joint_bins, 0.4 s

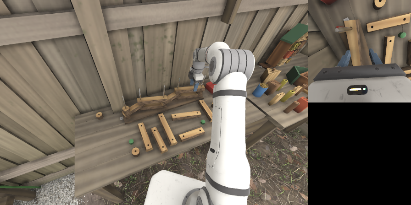R joints -10 46 72 -3 61 -102, 715 99 135, 2 -5 -100, -92 -39 0, 58. Torso joints 534. Base. Head 16 48. Camera 0 171 714, 64 18 -74, 27 -96 0

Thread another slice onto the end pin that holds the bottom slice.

131 109 172 63 102 179 134 128 128 128 128 128 128
